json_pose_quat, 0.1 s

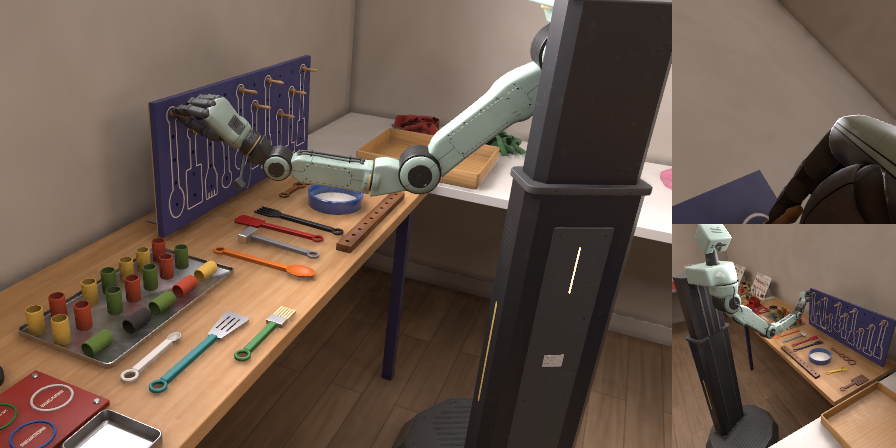R 230 845 332, 48 88 5, -46 20 86, 0, tips 20 44 148, 23 66 150, 8 54 76, -14 52 67. Base. Camera -1281 648 744, 90 -11 -42, -10 -99 5
{"arm": {"position": [0.230, 0.845, 0.332], "rotation": [0.355, -0.011, 0.689, 0.632], "gripper": 0.000, "thumb": [0.020, 0.044, 0.148], "index": [0.023, 0.066, 0.150], "middle": [0.008, 0.054, 0.076], "ring": [-0.014, 0.052, 0.067]}, "base": [0.000, 0.000, 0.000]}

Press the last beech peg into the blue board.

{"arm": {"position": [0.230, 0.844, 0.331], "thumb": [0.021, 0.056, 0.144], "index": [0.025, 0.052, 0.145], "middle": [0.008, 0.053, 0.077], "ring": [-0.013, 0.051, 0.068]}}
